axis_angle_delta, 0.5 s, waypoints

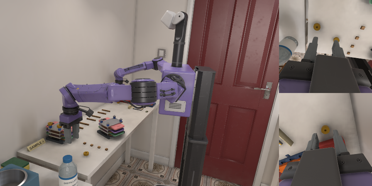R 485 -438 54, 0 0 -100, 88 -48 1, 40. L 502 413 110, -1 -1 -100, -24 -97 1, 40. Base. Camera 123 1192 566, 11 -96 -27, -99 -13 6

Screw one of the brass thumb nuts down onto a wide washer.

right position: 0.0 0.0 0.0
left position: 1.5 3.0 -5.6; rotation: 0.84 -0.54 -0.03 0.7
base: 0.0 0.0 0.0
